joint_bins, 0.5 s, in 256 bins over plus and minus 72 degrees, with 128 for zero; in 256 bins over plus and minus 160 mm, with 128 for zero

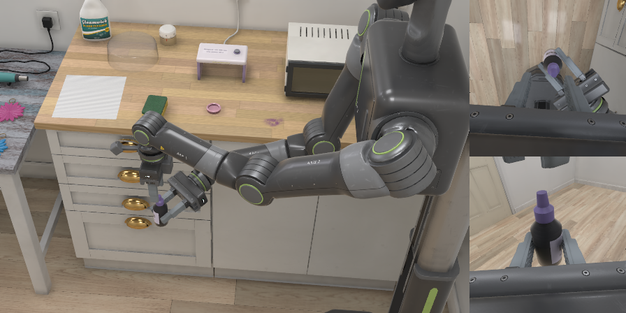R joints 16 -5 59 -100 37 -95, 620 -29 63, 69 68 -26, 70 -71 1, 37. L joints 54 -16 47 -3 -99 -159, 621 -19 165, -1 -2 -100, -5 -100 2, 46. Torso joints 941. Camera 351 1116 1379, 5 -72 -69, -100 -8 2

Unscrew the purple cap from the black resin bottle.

130 126 125 128 126 127 72 128 127 126 126 129 119 108 128
